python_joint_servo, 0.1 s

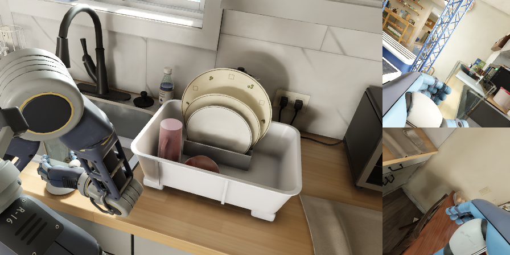R joints -34 -6 8 98 -27 61 50, 542 101 308, 0 0 -100, 100 0 0, 81, tips 13 -10 103, 18 89 104, 3 90 105, -11 90 102. L joints 38 34 -14 130 124 -88 68, 225 471 93, -69 72 -10, 72 69 0, 46, tips 12 -10 105, 18 -69 106, 3 -69 105, -10 -69 103. Torso joints 487. Camera 664 -18 598, -18 82 -54, 96 28 10
right.servo_j([-0.600, -0.096, 0.142, 1.713, -0.468, 1.070, 0.877])
right.gripper.move(0.081)
right.move_thumb(0.013, -0.010, 0.103)
right.move_index(0.018, 0.089, 0.104)
right.move_middle(0.003, 0.090, 0.105)
right.move_ring(-0.011, 0.090, 0.102)
left.servo_j([0.664, 0.590, -0.240, 2.267, 2.156, -1.538, 1.186])
left.gripper.move(0.046)
left.move_thumb(0.012, -0.010, 0.105)
left.move_index(0.018, -0.069, 0.106)
left.move_middle(0.003, -0.069, 0.105)
left.move_ring(-0.010, -0.069, 0.103)
torso.move(0.487)

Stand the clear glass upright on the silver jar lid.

left.servo_j([0.665, 0.621, -0.237, 2.265, 2.162, -1.519, 1.207])
left.gripper.move(0.031)
left.move_thumb(0.016, -0.052, 0.090)
left.move_index(0.017, -0.044, 0.100)
left.move_middle(0.003, -0.057, 0.103)
left.move_ring(-0.010, -0.062, 0.102)
